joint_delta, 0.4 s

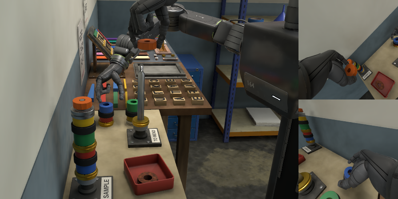R joints 112 67 -121 110 -90 28 -124, 544 -206 944, 0 59 -81, 100 0 -1, 38, tips 13 5 104, 13 74 105, 5 37 61, -9 34 53, -18 32 48. L joints 136 35 -107 87 108 -71 30, 550 118 1194, 0 0 -100, -93 36 0, 20, tips 14 -17 104, 13 -61 106, 5 -37 53, -8 -36 47, -18 -35 42. Torso joints 643. Base. Camera 782 724 1346, -34 -86 -39, -93 36 3

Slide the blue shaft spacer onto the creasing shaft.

R486499505464551493431501t500500500i500500500m500500501r500499502l500500501 L500500500501500500500485t502478494i502521494m500500500r500501501l500500500 B500500500
